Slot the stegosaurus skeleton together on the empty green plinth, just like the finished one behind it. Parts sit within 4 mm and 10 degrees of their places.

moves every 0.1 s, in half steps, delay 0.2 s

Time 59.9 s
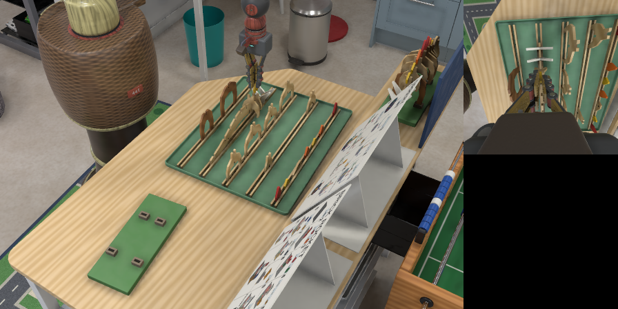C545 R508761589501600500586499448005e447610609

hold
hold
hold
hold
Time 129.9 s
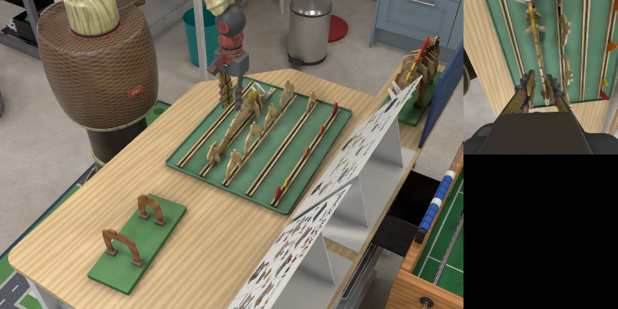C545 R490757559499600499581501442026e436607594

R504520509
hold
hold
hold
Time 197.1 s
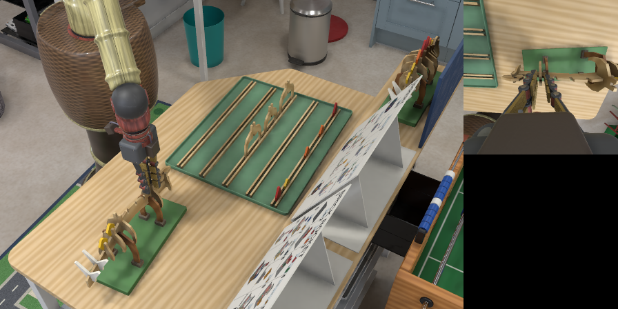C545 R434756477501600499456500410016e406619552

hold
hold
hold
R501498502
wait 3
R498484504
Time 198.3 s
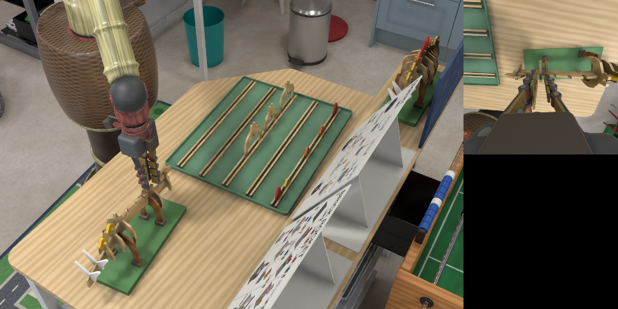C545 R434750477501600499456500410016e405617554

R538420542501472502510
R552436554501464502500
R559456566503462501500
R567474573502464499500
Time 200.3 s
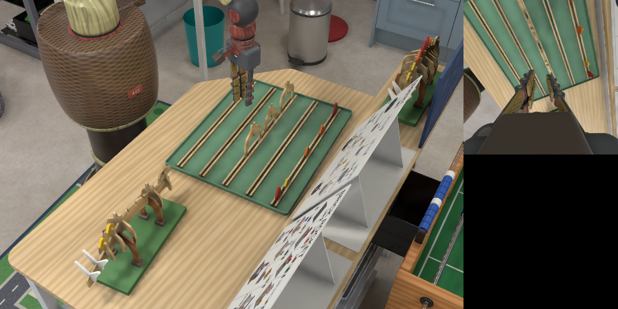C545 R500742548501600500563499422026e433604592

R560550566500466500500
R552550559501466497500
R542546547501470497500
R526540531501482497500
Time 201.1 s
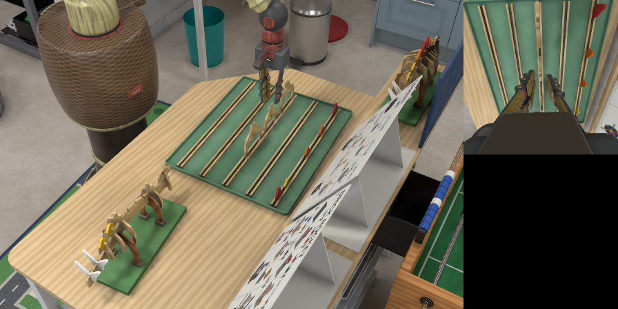C545 R520760568500600500586499449026e451617598

hold
hold
R498500501
R497500499
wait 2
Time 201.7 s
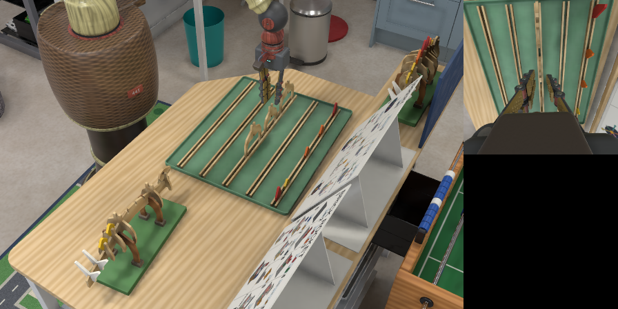C545 R520760569501600500586499449026e451617598

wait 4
R496510501
R496518501
R497528499
R499532498
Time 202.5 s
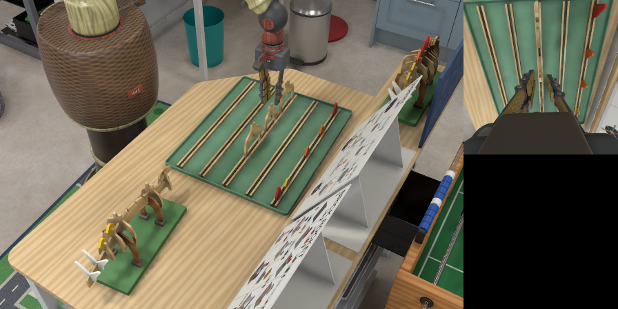C545 R520761568501600500586499449026e452617598

R497530499
R498520501
hold
R496504501
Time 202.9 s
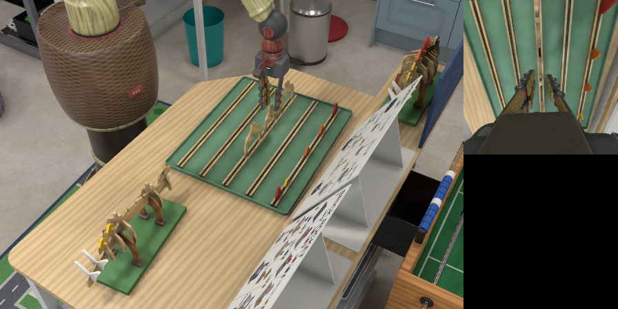C545 R520767568501600500586499449026e454621597

hold
R497502499500500500474
hold
hold
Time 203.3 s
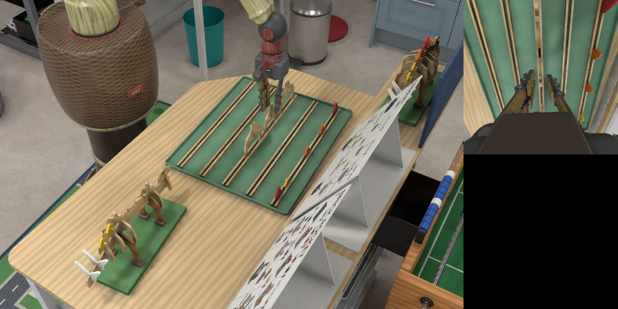C545 R519768568501600500586499449026e454622597

hold
hold
hold
hold
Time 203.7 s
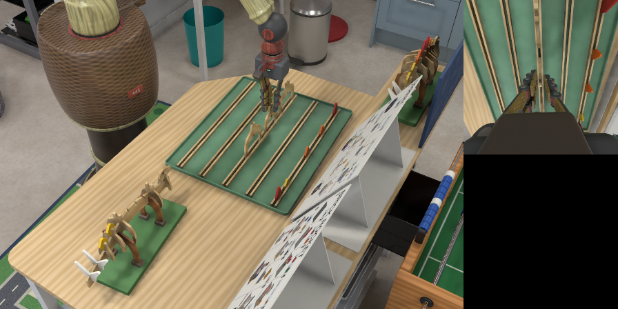C545 R520768568501600500586499449012e454622597

hold
hold
hold
hold
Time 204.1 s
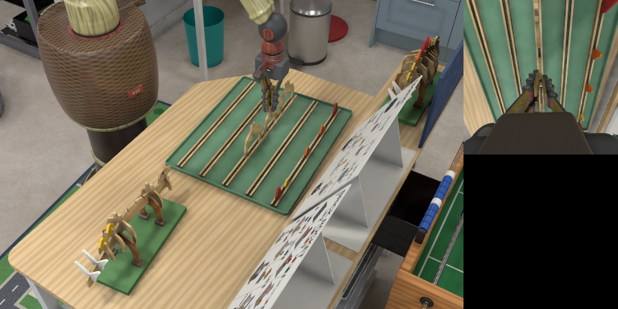C545 R520768568501600500586499449006e454622597

hold
R498480501
R497458499
R492430496
R485414489500504500500
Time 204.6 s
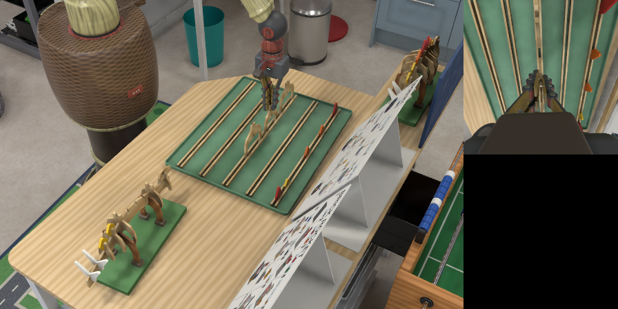C545 R520766568501600500586499449005e454621597

R474406472501516502500
R462410458501526502500
R451418446501532502500
R444426439501532502500
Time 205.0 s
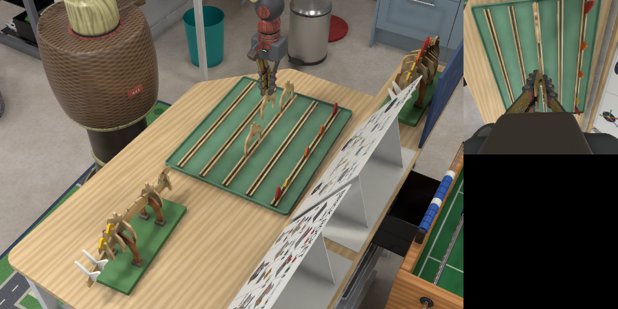C545 R516747564501600500582499442005e446611599

R437436436501532502500
R434444431500532500500
R430452426498532501500
R429456425499532503500
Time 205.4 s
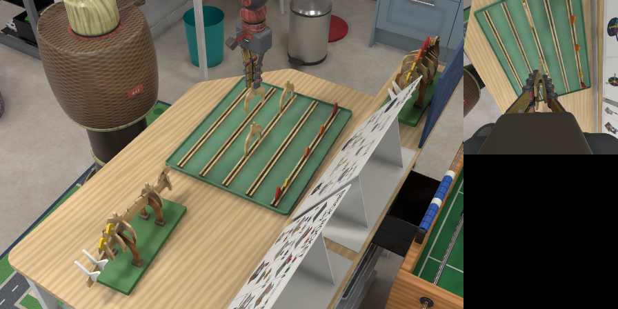C545 R504732551502600500566499425005e434601596

R428462423499530503500
R427466421499530503500
R427472421498530501500
R427476421498532501500
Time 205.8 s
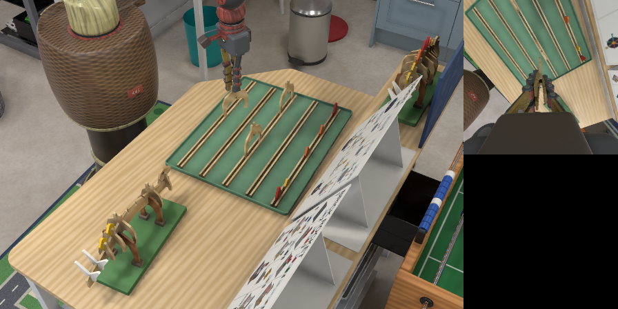C545 R490723535501600500547500412005e424596593

R424480421500532500500
R423484419500530500500
R423488419498530501500
R426494420499530503500
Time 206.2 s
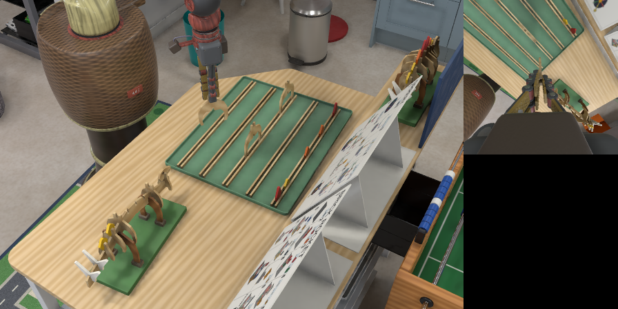C545 R474717518501600501526500403005e416595587

R426500420499530503500
R426504420498532501500
R424510421498532501500
R425516423498532501500
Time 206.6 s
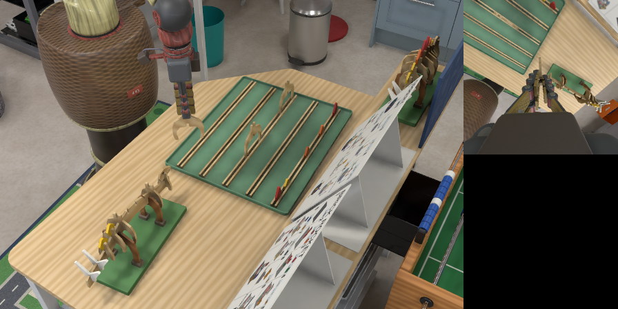C545 R459716500501600501503501400005e411596579

R427526424498534501500
R430536426498534501500
R435550430498534501500
R443562437498534501500
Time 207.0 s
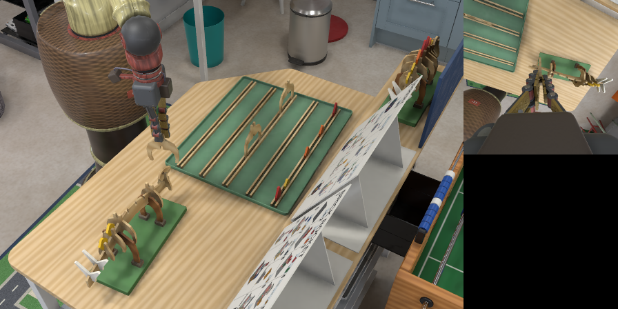C545 R443720483501600501479501402005e406601569

R454576454497526499500
R467582469497516499500
R483570485498508501500
R494550495
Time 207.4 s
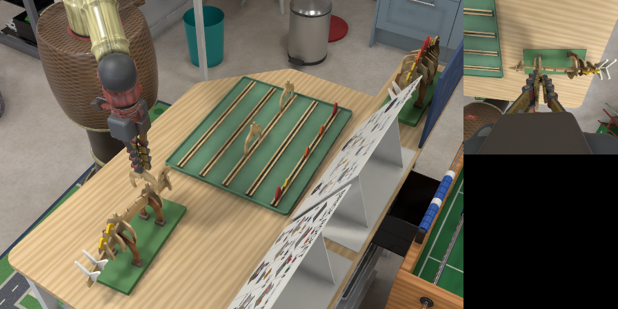C545 R432734471501600501458501409005e402610557

R501526502
hold
hold
hold
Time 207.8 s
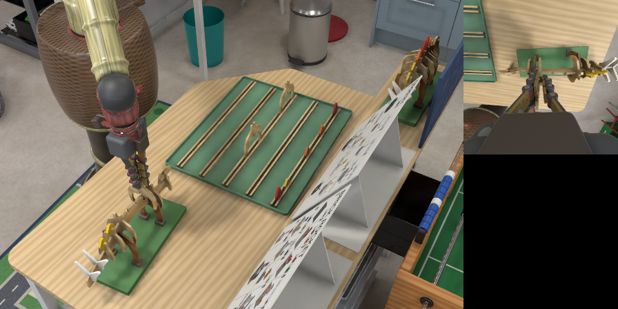C545 R430743469500600500456501410005e402617552

hold
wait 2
R501502504
hold
hold
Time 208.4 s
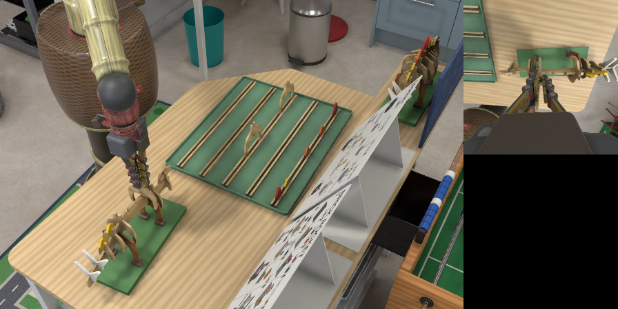C545 R430743469500600500456501410005e402616552

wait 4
R499502503
R499506503
R501510504
R501510504
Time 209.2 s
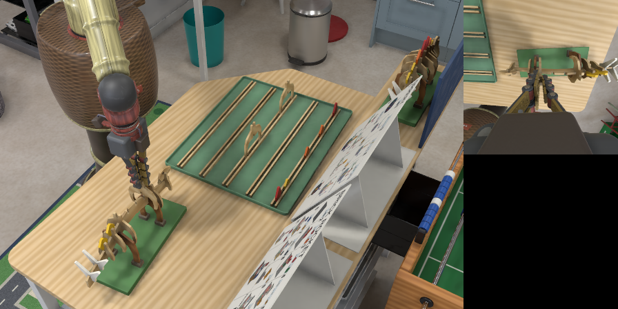C545 R430743469500600500456501410005e403616552

R499510503497500499500
R498510504
R498510504
R499510503
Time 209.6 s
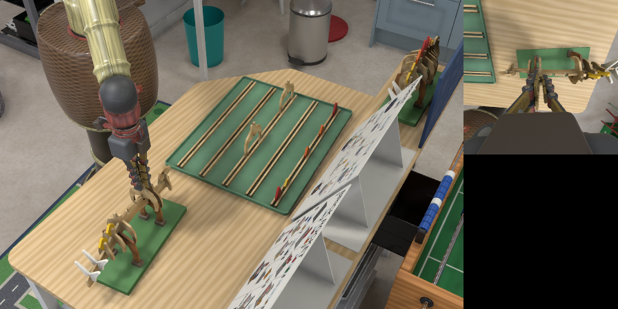C545 R430745469501600500456500410005e403617552

R501512502
R499512503
R499512503
R499514503
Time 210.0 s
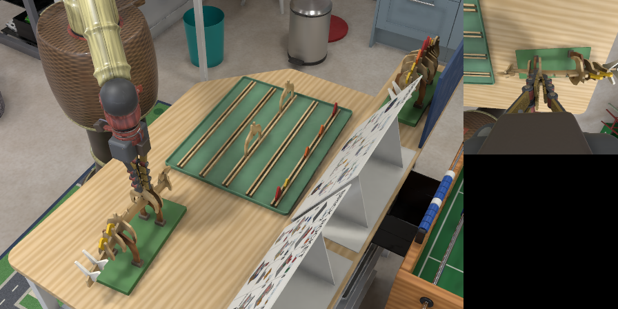C545 R430747469501600499456500410005e403618551

R499514503
R499514503
R498516501500500500500
R498520501
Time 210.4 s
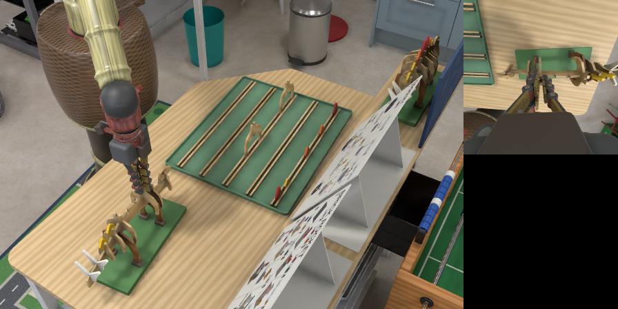C545 R430749469501600500456500410005e403619550

R498520501
R499516503
R499512503
hold
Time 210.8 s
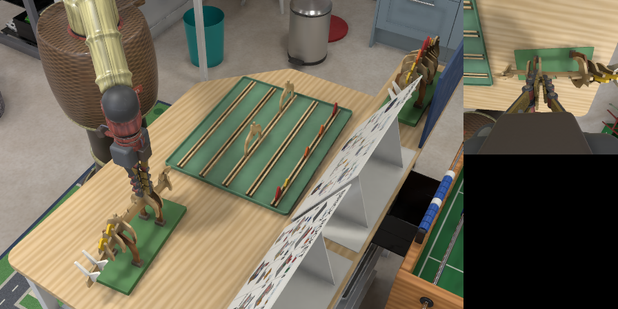C545 R430752469500600500456500410005e403621549

hold
R499506503
R499502503500500500510
hold
hold
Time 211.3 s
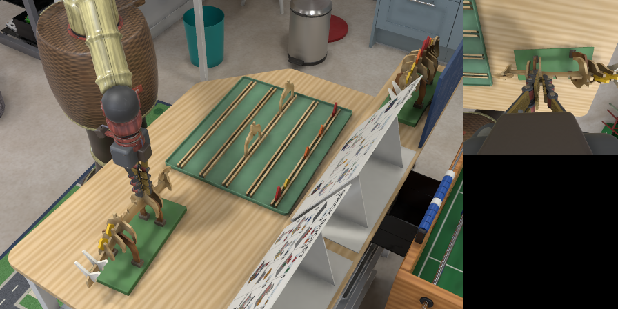C545 R430752469500600500456500410005e404621549

R499502503499500498500
hold
hold
hold
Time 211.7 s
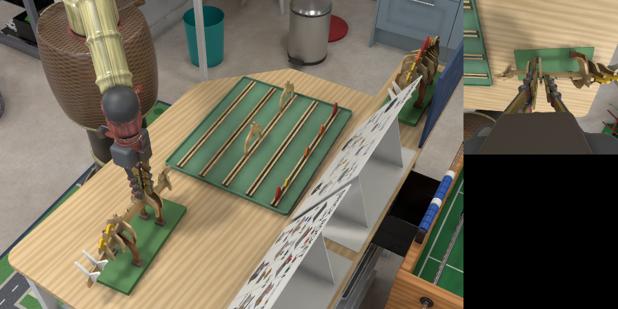C545 R430752469501600500456500410016e403621549

hold
R499484503
R499462503
R506440508500506500500
R512430518500512500500
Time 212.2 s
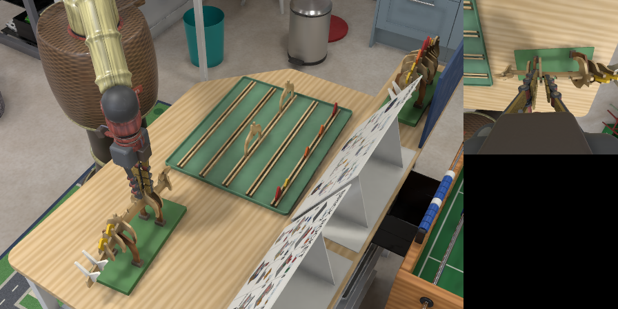C545 R430751469501600500456500410016e403620550

R525438526500522500500
R535452537501530502510
R543470546501536502500
R550478548500536500500
